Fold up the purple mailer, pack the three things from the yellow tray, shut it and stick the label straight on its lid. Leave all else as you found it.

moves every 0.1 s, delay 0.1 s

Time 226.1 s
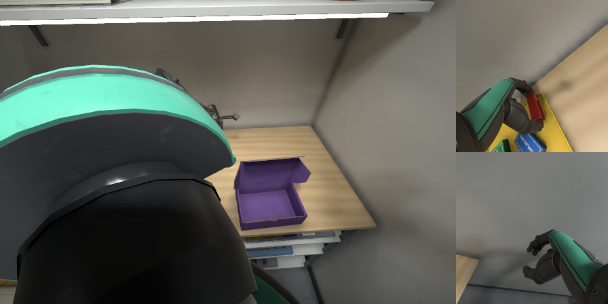C546 R595545283521598500596480482031t515524624i524570626m506570625r490540566l479539559e591504208 L487652434500600500498500400061t515489625i524413625m506413625r490460558l479461553e459552349 E560545

L500486499
Lr499499499l500499499
hold
hold
L509491482500501500500r500499499l500499499
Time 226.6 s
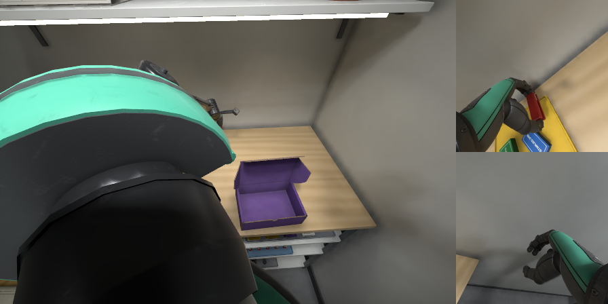C546 R595545283521598500596480482031t515524624i524570626m506570625r490540566l479539559e591504208 L487647434500600500498500400061t515489625i524413625m506413625r490459557l478459551e455548349 E560545

L519481464
L526476458500501500500
L530477458500502500500
L534479460
L537481462499502500500
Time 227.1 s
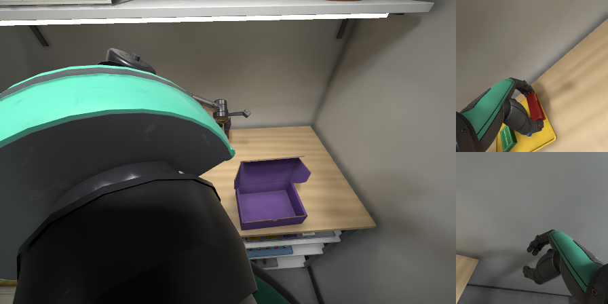C546 R595545284521598500596479482031t515524624i524570626m506570625r490540566l479539559e591504209 L499637416500600501495501400061t515489625i524413625m506413625r490458556l478458551e444541346 E560545

L541482463499504500500
L545481464499506500500
L551480465500508500500
L556480467500509500500
L560482468499509500500
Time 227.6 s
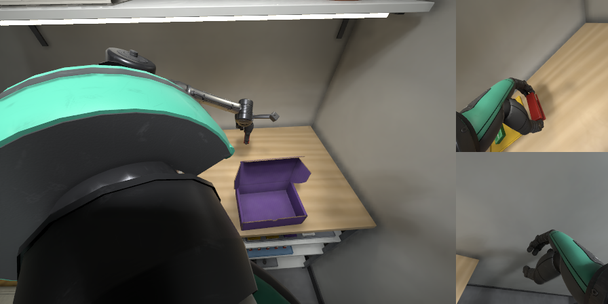C546 R595545283521598500596479482031t515524624i524570626m506570625r490540566l479539559e591504208 L524626396500600501485501401061t515489625i524413625m506413625r490458556l478458551e445540346 E560545

L562484469499508500500e535504511
L562488468500508500500e541504510
L561492467500507500500e546505508
L561497465
L562499464500501500500
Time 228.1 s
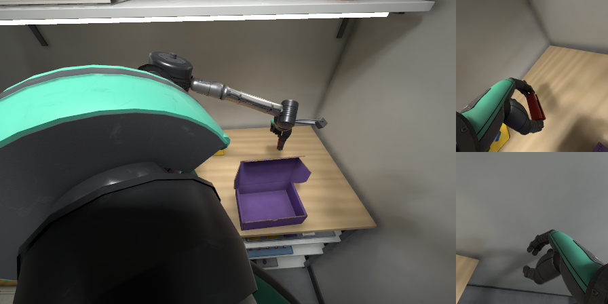C546 R595545283521598500596479482031t515524624i524570626m506570625r490540566l479539559e591504208 L557620378500600500472500404061t515489625i524413625m506413625r490458556l478458551e465543351 E560545

L560500461
L555500459
L542501455500498499500e547506488
L530504450500496499500e539505487
L521509444501494499500e537510484
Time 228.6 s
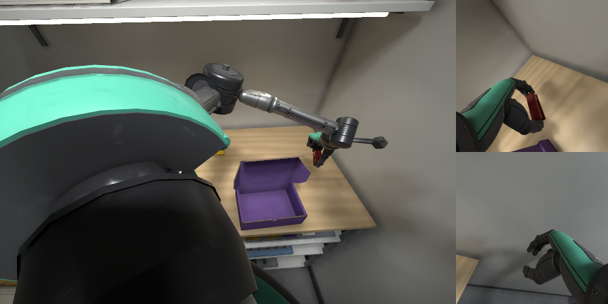C546 R595545283521598500596480482031t515524624i524570626m506570625r490540566l479539559e590505208 L585620356500600500473500404061t515489625i524413625m506413625r490458556l478458551e494548348 E560545

L514517440500492500500e537516480
L504519442500491500500e530517480
L493519447500490500500e521517483
L476518455500490500500e507516491
L461517464500491500500e494514499
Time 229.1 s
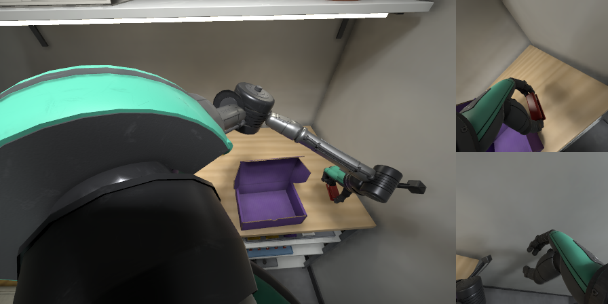C546 R595546284521598500596480482031t515524624i524570626m506570625r490540566l479539559e590504209 L587630325500600501490501401061t515489625i524413625m506413625r490458556l478458551e511556339 E560545

L452512480499493500500e480509508
L448507494499495500500e471504514
L445504502499496501500e465500516
L444502504500496501500e462498516
L444499505500496501500e460495515
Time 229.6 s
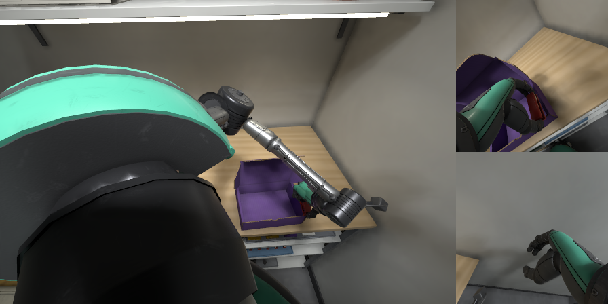C546 R595545283521598500596480482031t515524624i524570626m506570625r490540566l479539559e591504208 L561634318501600500501500400061t515489625i524413625m506413625r490458556l478458551e500560343 E560545

L443500506500496501500e457494513
L447499507499496501500e458492510
L454499508499497501500
L468502510500497500500
L482506513500497500500
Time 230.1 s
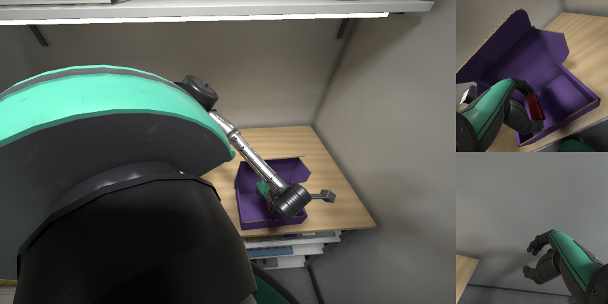C546 R595545283521598500596480482031t515524624i524570626m506570625r490540566l479539559e591504208 L534634322500600500508500400061t515489625i524413625m506413625r490458556l478458551e478556349 E560545

L493518515
L498530514
L499532509
L499527504
L500524501e510508497
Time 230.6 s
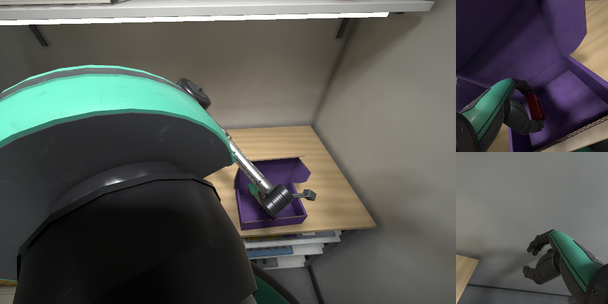C546 R595545283521598500596480482031t515524624i524570626m506570625r490540566l479539559e591504208 L530647328500600500510500400061t515489625i524413625m506413625r490458556l478458551e473558349 E560545

L500522500
L500519500
L500517500
L500510500
hold
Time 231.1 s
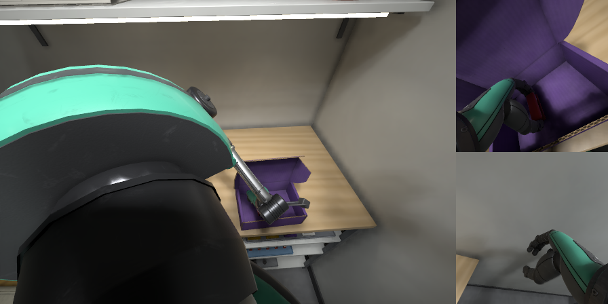C546 R595545283521598500596480482031t515524624i524570626m506570625r490540566l479539559e591504208 L530658328500600500510500400061t515489625i524413625m506413625r490458556l478458551e477563347 E560545

L500500500
hold
Lt501490499i499506500m500505500r500499500
Lt500497500i500502500m500502500
Lt500501500i500499500m500499500r500501500
Lt500501500r500501500
Lt500501500i500498500m500498500
Lt500502500i500497500m500497500
Lt500507500i500494500m500494500r500500501l500501501
Lt500512500i500491500m500491500r500502503l500501503
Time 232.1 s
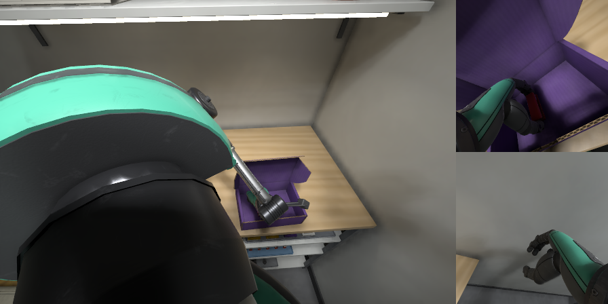C546 R595545283521598500596480482031t515524624i524570626m506570625r490540566l479539559e591504208 L530658328500600500510500400067t515492625i524410625m506409625r490458556l478458550e477563347 E560545

L500499500i500494500m500494500r500501506l501503504
Lr500501504l501502505
Lr500500503
Lt500501500r500500502
L500497500r500500502l500500502
